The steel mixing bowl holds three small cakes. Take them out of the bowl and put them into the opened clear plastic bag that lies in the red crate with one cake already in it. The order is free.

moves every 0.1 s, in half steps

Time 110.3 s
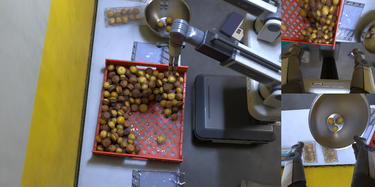C571 R531857510500600499494499400126t500425646i512574647m488574647e554801501 L535841411500600499506501600126t500575645i512426647m488426647e558788405

R503498499t500501500i500499500m500499500 L503498499t500499500i500501500m500501500
R505500496500504500500t500509500i500491500m500491500 L500504487500502500500t500491500i500509500m500509500
R505502491500512500500t500512500i500488500m500488500 L495516466500506500500t500488500i500512500m500512500
R507506486500520500500t500511499i500489499m500489499 L492528446500510500500t500489500i500511500m500511500
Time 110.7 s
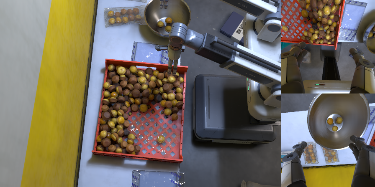C571 R531858509500600499488499401110t500435646i512563647m488563647e554802500 L535843406500600499509501600111t500565646i512437647m488437647e558790402

R509510482500526500500t500508499i500490499m500490499 L490536434500512500500t500492500i500511500m500511500
R513512480500530500500t500506500i500489500m500489500 L489538426500512500500t500494500i500511500m500511500
R513512480500530500500t500506500i500488500m500488500 L490540425500512500500t500494500i500511500m500511500
R511512479502530501500t500506500i500488500m500488500 L490540425499512502500t500494500i500511500m500511500
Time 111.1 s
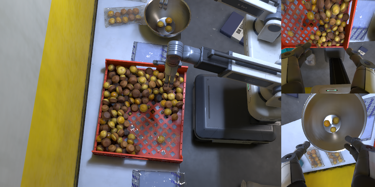C571 R533860505500600499470499405091t500443646i512551647m488551647e556804497 L532851393500600500516500599092t500557646i512448647m488448647e556797390

R511512479502532501500t500507500i500488500m500488500 L488542424499514502500t500493500i500511500m500511500
R513514480500532500500t500508500i500488500m500488500 L489540422500514500500t500492500i500511500m500511500
R512514481500530500500t500509500i500495500m500495500 L488540424500514500500t500492500i500505500m500505500
R510514481500530500500t500509500i500495500m500495500 L490540425499512502500t500491500i500504500m500504500
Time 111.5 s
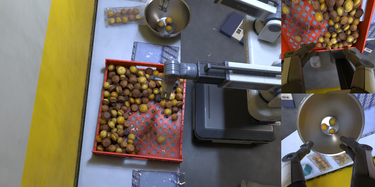C571 R535864501500600500449500414069t500452646i512538647m488538647e559807493 L530860377500600500526500596072t500548646i512460647m488460647e554804377

R511514479500530500500t500509500 L490540425499512502500t500491500
R513516480500530500500t500499500i500499500m500499500 L488540424500514500500t500500499i500504499m500504499
R512518481500530500500t500506499i500493499m500493499 L488540424500514500500t500490498i500511498m500511498
R512522481500530500500t500504500i500499500m500499500 L488542424499512502500t500497500i500502500m500502500
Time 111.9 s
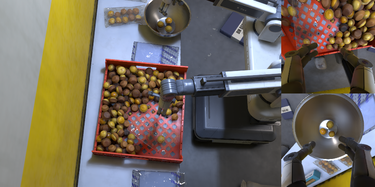C571 R537868497500600500431500428060t500458645i512535646m488535646e561811490 L527870360500600500536500593059t500541645i512465646m488465646e551812363

R513526480500530500500t500508499i500495499m500495499 L490540425499512502500t500487499i500506500m500506500
R513532480499530502500t500502500i500503500m500503500 L489540426499514502500t500502501i500495501m500495501
R512540481499530502500 L487540426499514502500t500503500
R511552483500528500500 L489540426500512500500
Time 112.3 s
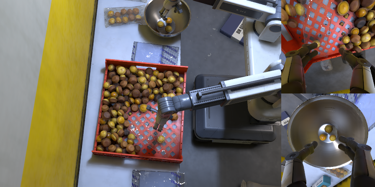C571 R540877492500600500415500447054t500463645i512535646m488535646e564817486 L524880342500600500546500589057t500538645i512464647m488464647e548819350

R510566485500524500500 L489538426500512500500i500497500m500497500
R507564490500516500500 L491534435499512502500
R505554496 L492528446497510501500
R501534498 L495516466
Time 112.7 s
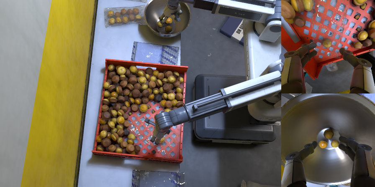C571 R541890490500600500410500456055t500463645i512536646m488536646e565828484 L521887329500600500553500585060t500539645i512462647m488462647e545825339

L498506486500502500500
R502500501
hold
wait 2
L502496501
